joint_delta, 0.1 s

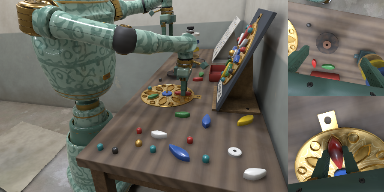R joints 84 -7 -95 56 -128 95 32, 513 67 24, -4 1 -100, 6 -100 -1, 28. L joints 113 85 -93 132 137 -119 88, 352 359 221, 1 0 -100, 0 100 0, 110. Torso joints 283. Base. Camera 709 -757 388, -40 82 -41, 91 40 -8

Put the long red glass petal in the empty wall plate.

R500500500499500499500494 B500500500
